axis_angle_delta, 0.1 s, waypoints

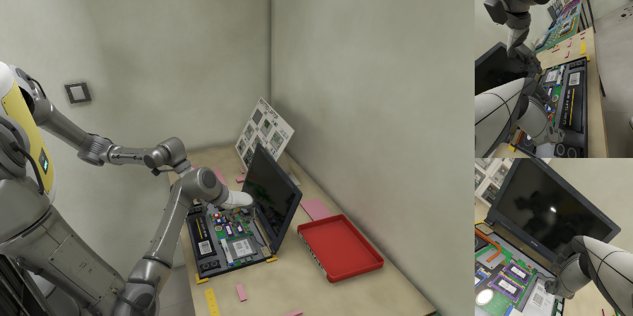R 577 -133 945, 5 -2 -100, 98 -20 5, 11, tips 15 30 134, 17 68 136, 6 47 80, -11 44 72. L 493 44 916, 0 1 -100, -40 92 1, 30, tips 13 -19 134, 16 -82 135, 7 -47 80, -11 -44 71. Base. Camera 248 -741 1602, 40 76 -52, 86 -50 -6

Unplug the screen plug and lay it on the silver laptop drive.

right position: 1.9 1.2 -3.0; rotation: -0.07 -1.00 -0.07 1.1; gripper: 0.0; thumb: 0.1 1.3 -0.4; index: 0.3 -1.6 -0.5; middle: 0.0 0.0 -0.2; ring: 0.0 0.0 -0.2
left position: -0.3 -0.4 -1.0; rotation: -0.06 0.01 -1.00 9.0; thumb: 0.0 -0.1 0.0; middle: 0.1 0.0 0.0; ring: 0.0 0.1 0.0
base: 0.0 -0.1 0.1
